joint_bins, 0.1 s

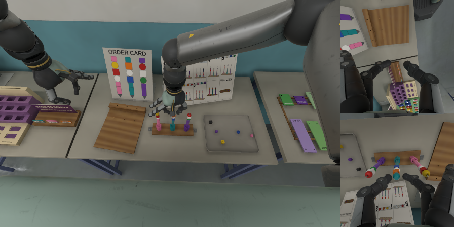R joints 103 6 -118 97 -62 10 88, 479 3 195, -2 0 -100, -4 100 0, 24, tips 0 -22 145, 23 101 130, 0 20 146, -23 101 131. L joints 131 66 -127 117 -83 15 120, 446 377 333, 0 -1 -100, -95 30 0, 27, tips 0 23 144, 23 -100 131, 0 -22 146, -23 -102 129. Torso joints 855. Base. Head 2 59. Camera 124 5 766, 52 2 -86, 4 -100 0

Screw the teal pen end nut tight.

131 126 123 129 134 129 89 49 128 128 128 128 128 128 128 128 128 128 128 128 128 128 128 128 128 128 128 55 128 128 128 128 128 128 128 128 128 128 128 128 128 128 128 128 128 128
